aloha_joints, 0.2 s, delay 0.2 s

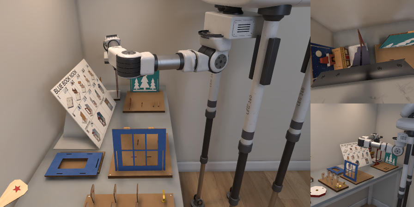R joints -11 92 88 104 83 54 8, 589 -463 167, -10 -60 -79, -98 18 0, 2. Torso joints 632. Base. Camera 746 857 588, -26 -86 -45, -96 29 0
[-0.186, 1.607, 1.536, 1.819, 1.445, 0.944, 0.141, 0.02, 0.632, 0.000, 0.000, 0.000]

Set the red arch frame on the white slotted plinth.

[-0.187, 1.600, 1.545, 1.820, 1.453, 0.936, 0.141, 0.00, 0.632, 0.000, 0.000, 0.000]
